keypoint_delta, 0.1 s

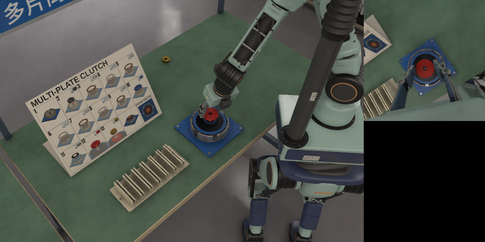R 105 1020 878, -14 94 31, 91 0 40, 56. Base. Camera 1130, 0 78 63, 100 0 0

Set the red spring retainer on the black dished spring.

R500512500511500504490500495 B500500500
